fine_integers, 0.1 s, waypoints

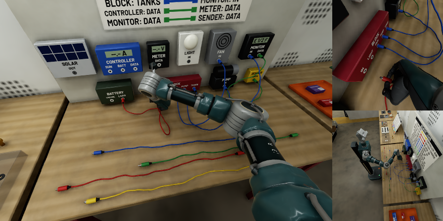R 669 -82 37, 50 36 -79, 2 -91 -40, 1, tips 17 35 106, 18 57 108, 7 44 63, -10 43 57, -22 41 51. Base. Head -12 45. Camera 134 -20 521, 69 -15 -71, -21 -98 0
66909,-8173,3719,-26382,1276,-7097,67,1741,3477,10605,1847,5654,10803,674,4435,6318,-1019,4267,5698,-2179,4076,5112,0,0,0,-2099,7841

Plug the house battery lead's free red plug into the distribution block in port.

68516,-8311,2719,-26440,1723,-7044,93,1943,5271,9458,2236,3818,9525,675,4437,6310,-1027,4281,5672,-2142,4080,5111,14,5,1,-2107,7801
